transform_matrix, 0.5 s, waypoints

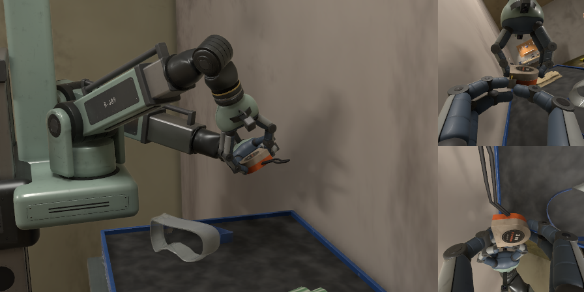R 357 -505 185, 41 17 -89, -91 -2 -42, 49, tips 0 -33 145, 12 33 146, -12 35 147. L 388 -462 176, -7 -98 19, -88 -3 -48, 3, tips 0 12 130, 12 -11 131, -12 -4 129. Camera -87 -1617 497, 30 92 -23, 95 -32 -1
right matrix: 0.087 -0.906 0.414 0.357 -0.985 -0.016 0.172 -0.505 -0.149 -0.422 -0.894 0.185; gripper: 0.049; thumb: 0.000 -0.033 0.145; index: 0.012 0.033 0.146; middle: -0.012 0.035 0.147
left matrix: -0.471 -0.879 -0.073 0.388 0.199 -0.025 -0.980 -0.462 0.859 -0.476 0.187 0.176; gripper: 0.003; thumb: 0.000 0.012 0.130; index: 0.012 -0.011 0.131; middle: -0.012 -0.004 0.129

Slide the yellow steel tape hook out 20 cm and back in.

right matrix: 0.087 -0.907 0.413 0.357 -0.985 -0.017 0.172 -0.505 -0.149 -0.421 -0.895 0.185; gripper: 0.034; thumb: 0.000 -0.006 0.136; index: 0.012 0.012 0.141; middle: -0.012 0.011 0.141
left matrix: -0.472 -0.879 -0.071 0.387 0.198 -0.027 -0.980 -0.478 0.859 -0.476 0.187 0.179; gripper: 0.000; thumb: 0.000 0.009 0.128; index: 0.012 -0.007 0.129
